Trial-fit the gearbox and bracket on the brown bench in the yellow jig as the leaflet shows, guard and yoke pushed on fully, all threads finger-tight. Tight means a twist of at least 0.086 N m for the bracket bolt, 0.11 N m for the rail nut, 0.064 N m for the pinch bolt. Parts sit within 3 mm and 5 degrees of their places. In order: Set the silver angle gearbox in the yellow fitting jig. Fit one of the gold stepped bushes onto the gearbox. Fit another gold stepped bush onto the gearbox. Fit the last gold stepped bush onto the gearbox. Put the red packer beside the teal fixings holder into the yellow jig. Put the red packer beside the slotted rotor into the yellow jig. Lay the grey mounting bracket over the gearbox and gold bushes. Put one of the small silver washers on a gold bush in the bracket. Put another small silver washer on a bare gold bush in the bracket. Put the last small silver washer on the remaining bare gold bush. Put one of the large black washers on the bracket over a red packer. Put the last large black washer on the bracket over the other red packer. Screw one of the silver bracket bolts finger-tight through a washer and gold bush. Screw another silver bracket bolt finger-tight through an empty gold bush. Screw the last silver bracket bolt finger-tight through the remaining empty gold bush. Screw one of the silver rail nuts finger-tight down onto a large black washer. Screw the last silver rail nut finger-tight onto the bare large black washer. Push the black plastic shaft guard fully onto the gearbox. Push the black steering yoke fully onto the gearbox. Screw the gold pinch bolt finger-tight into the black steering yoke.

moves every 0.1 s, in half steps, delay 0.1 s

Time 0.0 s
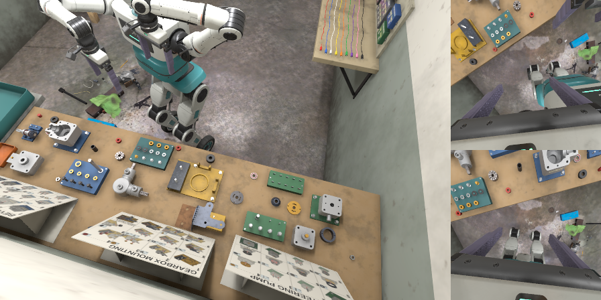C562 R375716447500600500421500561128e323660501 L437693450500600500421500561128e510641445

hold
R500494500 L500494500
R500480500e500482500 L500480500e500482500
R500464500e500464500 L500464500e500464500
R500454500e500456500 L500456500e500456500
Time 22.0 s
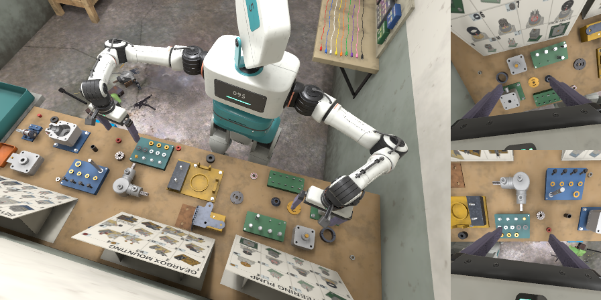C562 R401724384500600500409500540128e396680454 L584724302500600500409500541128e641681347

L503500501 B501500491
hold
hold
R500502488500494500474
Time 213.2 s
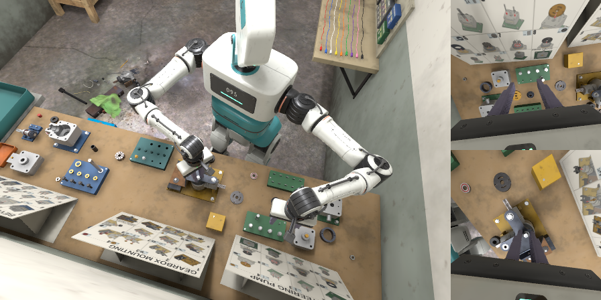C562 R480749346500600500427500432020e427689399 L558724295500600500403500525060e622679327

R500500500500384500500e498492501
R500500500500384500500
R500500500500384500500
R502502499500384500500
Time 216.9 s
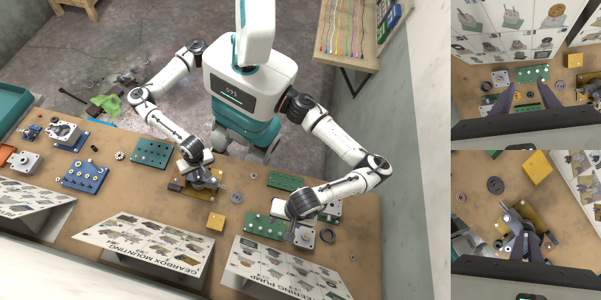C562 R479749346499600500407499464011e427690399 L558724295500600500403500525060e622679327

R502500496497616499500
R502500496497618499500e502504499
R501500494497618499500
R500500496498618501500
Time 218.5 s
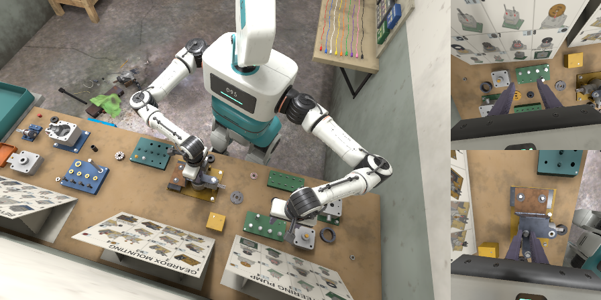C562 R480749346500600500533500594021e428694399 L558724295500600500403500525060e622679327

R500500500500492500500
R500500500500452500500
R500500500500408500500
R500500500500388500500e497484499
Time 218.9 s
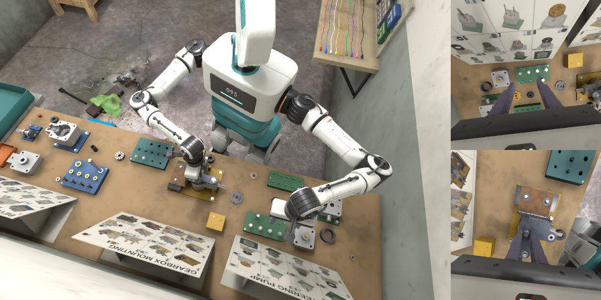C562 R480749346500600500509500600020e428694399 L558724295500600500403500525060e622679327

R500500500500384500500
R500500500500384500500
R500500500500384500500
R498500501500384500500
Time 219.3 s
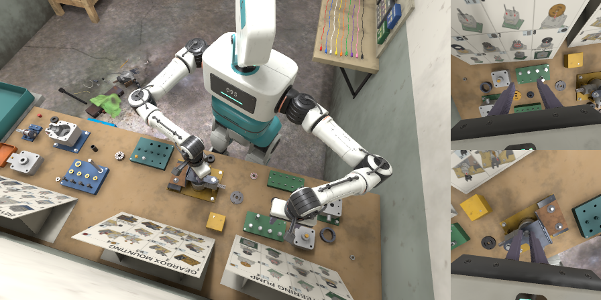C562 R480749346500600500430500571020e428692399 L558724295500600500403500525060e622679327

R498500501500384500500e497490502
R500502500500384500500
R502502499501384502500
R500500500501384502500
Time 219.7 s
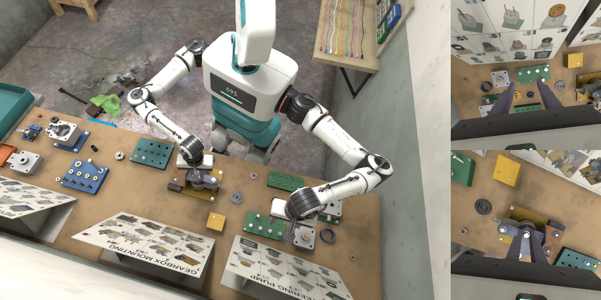C562 R480749346500600500400500492020e427690399 L558724295500600500403500525060e622678327

R499498498500384500500
R500500500500384500500e497490502
R500500500500384500500
R500500500500384500500
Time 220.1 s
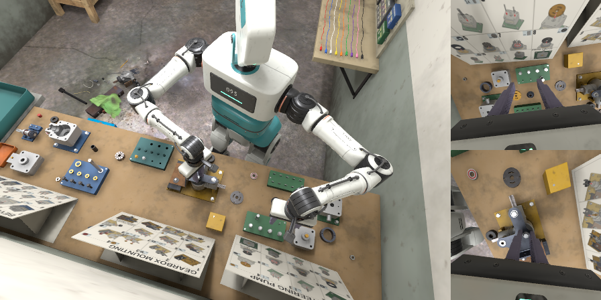C562 R480749346500600500443500418020e427689399 L558724295500600500403500525060e622678327

R500500500500386500500
R500500500500384500500
R500500500500384500500
R500500500500384500500e501488497
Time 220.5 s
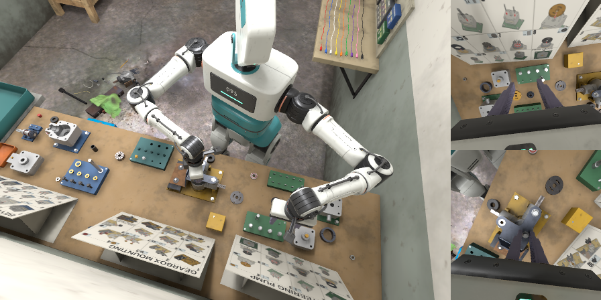C562 R480749346500600500526500403020e427688399 L558724295500600500403500525060e622678327

R500500500500384500500
R500498500500384500500
R500498500500384500500
R500500500500384500500
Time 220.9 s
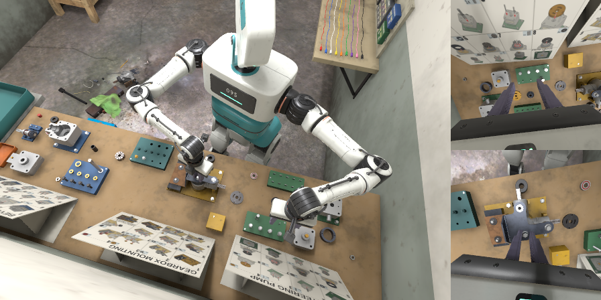C562 R480749346500600500590500457020e427687399 L558724294500600500403500525060e622679327

R500502500500392500500e500496500
R500502500500432500500
R500500500
hold
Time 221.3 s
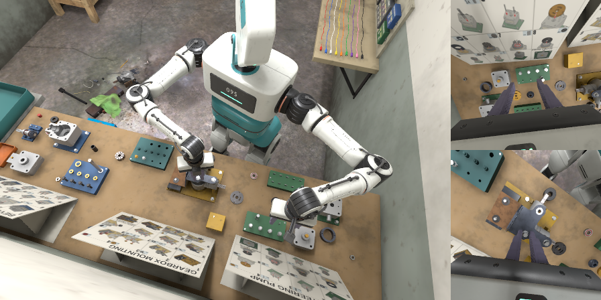C562 R480749346500600500598500519020e427686399 L558724295500600500403500525060e622679327

hold
R500500500500500500480
hold
hold
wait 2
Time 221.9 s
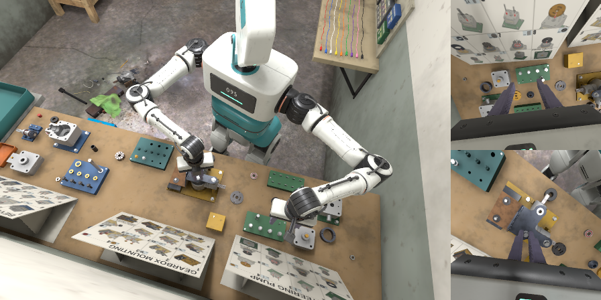C562 R480749346499600500598501519011e427686399 L558724295500600500403500525060e622679327

hold
R503500501500526500500
R503500501500572500500
R503500501499604498500e500502500
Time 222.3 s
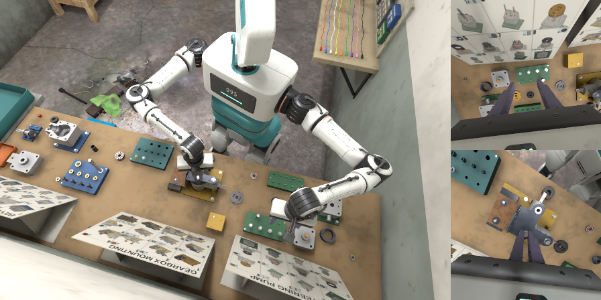C562 R480749346499600500600501504011e427686399 L558724294500600500403500525060e622679327

R503500501499616498500
R503502501499618498500
R503502501500618500500e502504499
R503502501500616500500
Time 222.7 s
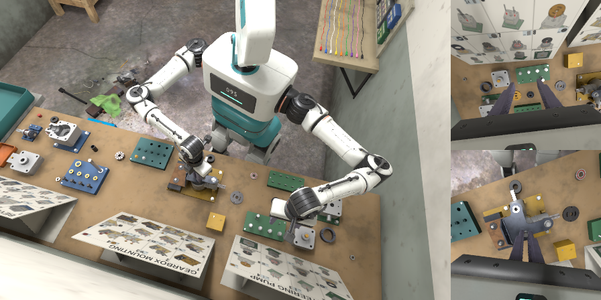C562 R479749346499600500568500427011e427687399 L558724295500600500403500525060e622679327

R504502500499616498500
R504502500499618498500e500502500
R504502500499618498500
R503502498499618498500
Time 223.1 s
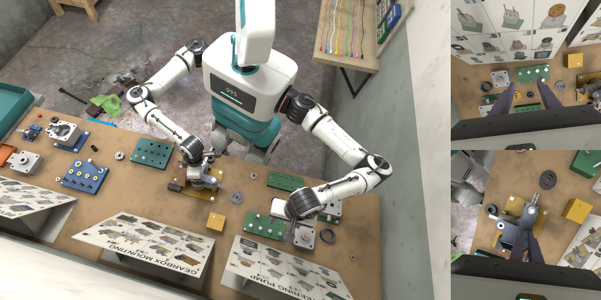C562 R479749346499600500488500401011e427688399 L558724295500600500403500525060e622679327

R503502498499616498500
R503502498499616498500
R503502498499618498500e502504499
R503502498500618500500
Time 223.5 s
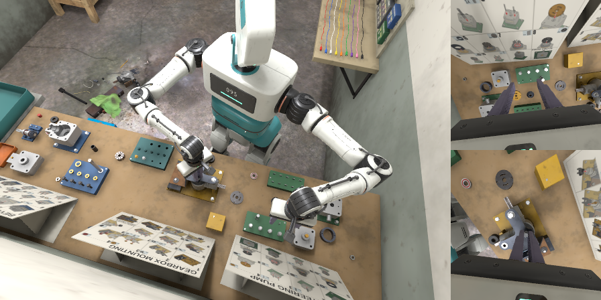C562 R480749346500600500416500445011e427690399 L558724295500600500403500525060e622679327

R503502498498618501500
R502502496497618499500
R502502496497616499500e502506499
R502502496499616498500
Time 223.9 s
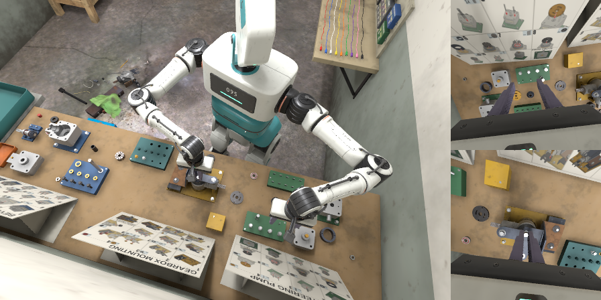C562 R480749346499600500404499529011e427691399 L558724295500600500403500525060e622679327

R501502497499618498500
R501502497497592499500
R501502497498546501500
R501502497500516500500
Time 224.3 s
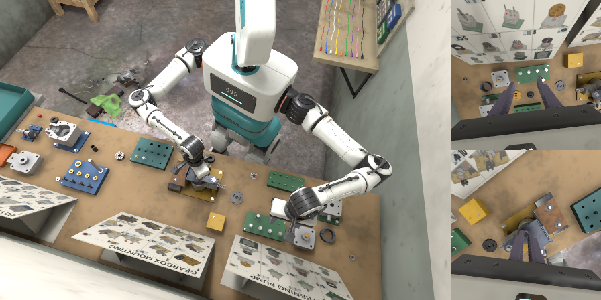C562 R480749346499600500447500585011e428692399 L558724295500600500403500525060e622679327

hold
hold
R502502499500502500512
hold
hold
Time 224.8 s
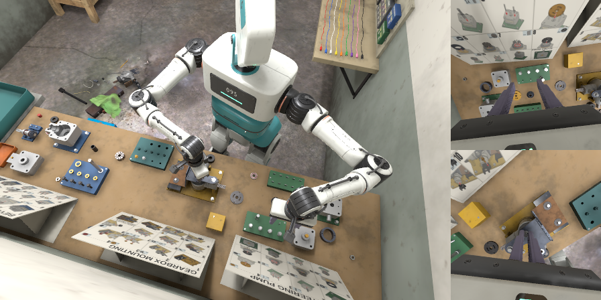C562 R480749346499600500449500586011e428693399 L558724295500600500403500525060e622679327

hold
hold
hold
R499486498
R497470499
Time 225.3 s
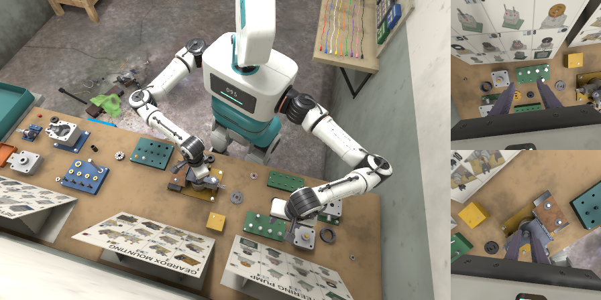C562 R480749346499600500450500586023e428693399 L558724295500600500403500525060e622679327

R492458505500494500500e494472502
R480456510500488500503e481460512
R455468519500476500500e463468531
R432488531502462499500
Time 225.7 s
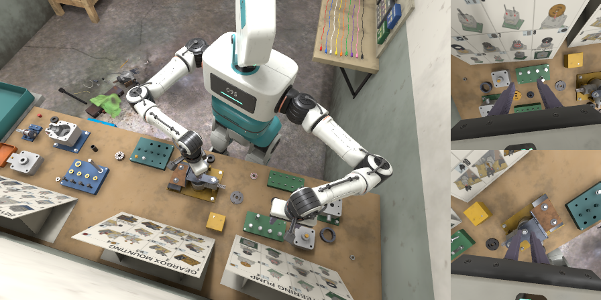C562 R478741347499600500446500584023e426687399 L558724294500600500403500525060e622679327

R412498541502452499500
R403500545500446500503
R400500544500444500500
R400500544501444502500
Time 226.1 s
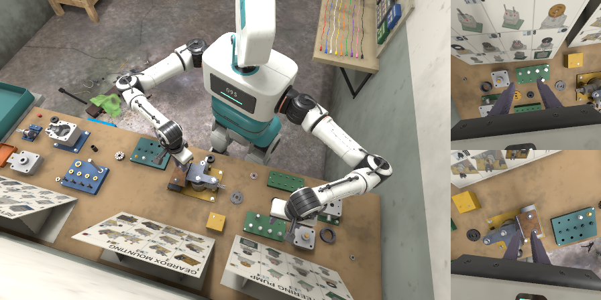C562 R460739355500600499421500561026e414686413 L558724294500600500403500525060e622679327

R398500545503444501500
R398500545503442501500
R398500545501442502500e469492581
R400500544501444502500
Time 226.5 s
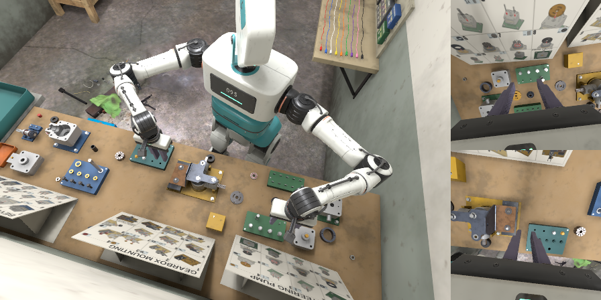C562 R438739365500600500403500523026e404687430 L558724294500600500403500525060e622679327

R406502543500448500500
R418510538500454500500
R439530527501464502500
R463550516501478502500
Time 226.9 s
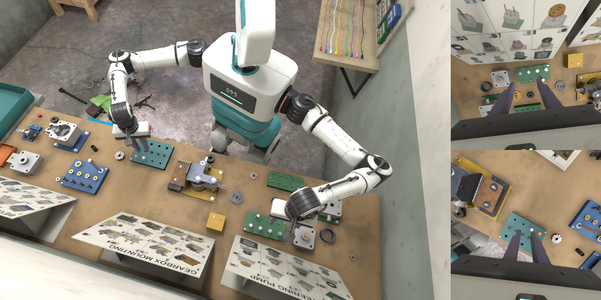C562 R418740374501600500401501485026e400687446 L558724295500600500403500525060e622679327

R484560508501490502500
R492560503
R500550500
R500536500
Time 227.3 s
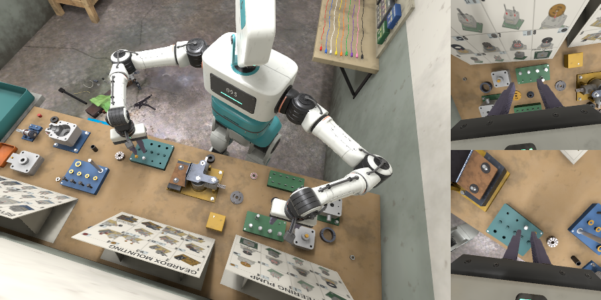C562 R412752376500600501403500474026e400691450 L558724295500600500403500525060e622679327

R500520500
R502510499
R502504499
R500502500
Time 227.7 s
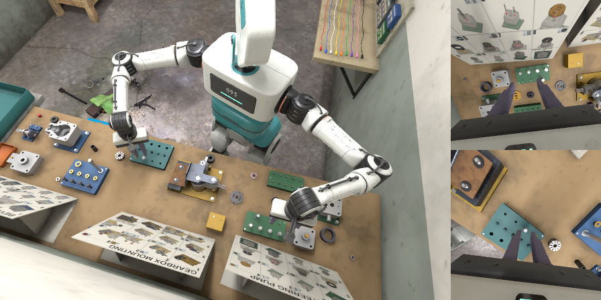C562 R412758376500600501403500474026e400693450 L558724295500600500403500525060e622679327

hold
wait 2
R502508499500496500500
R502518499499494498500
R500526500499494498500
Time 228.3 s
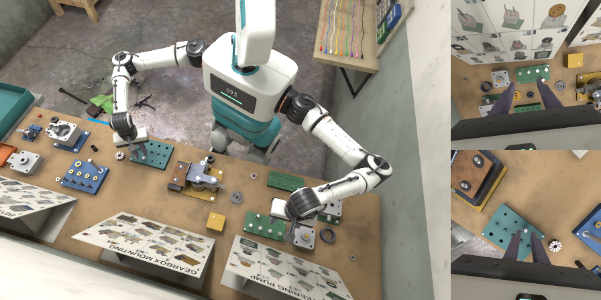C562 R412759376500600500404500473026e400694450 L558724295500600500403500525060e622679327

R499530498498496501500e501504502
R500528500
R502520499500498500500
R500510500
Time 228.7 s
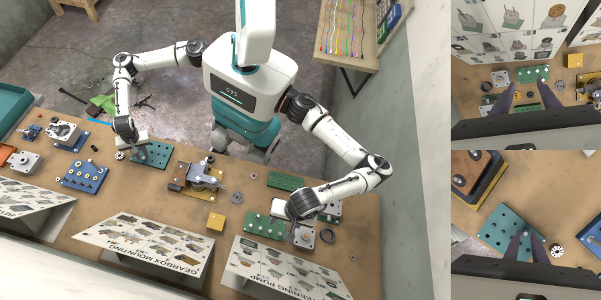C562 R413765376500600500405500470026e400695450 L558724295500600500403500525060e622679327

hold
hold
R500500500500500500474
hold
hold
